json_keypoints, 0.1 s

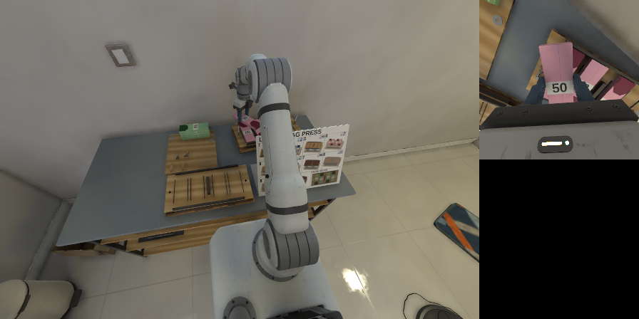R 724 -15 158, 0 0 -100, 63 -78 0, 50. Base. Head -10 53. Camera -3 137 755, 59 -11 -80, -18 -98 0
{"arm": {"points": [723.9, -15.5, 278.4, 702.3, 11.9, 158.4, 745.9, -42.3, 158.3]}, "base": [0.0, 0.0, 0.000], "head": [-0.178, 0.929]}

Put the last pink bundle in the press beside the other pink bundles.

{"arm": {"points": [728.4, -81.3, 279.0, 712.7, -50.8, 159.1, 744.7, -111.1, 159.0]}, "base": [0.1, 0.0, 0.000]}
